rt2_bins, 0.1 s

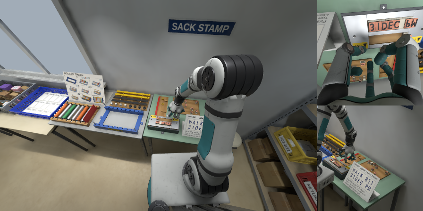R 496 47 134, 3 9 -100, 94 34 6, 30, tips 0 -28 147, 26 -9 109, 12 16 146, -12 16 146, -26 -8 108. Base. Camera 17 184 851, 62 -2 -78, -3 -100 0

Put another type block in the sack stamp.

0 141 122 119 123 129 163 207 128 128 128 128 128 128 128 128 128 128 128 128 128 128 128 128 128 128
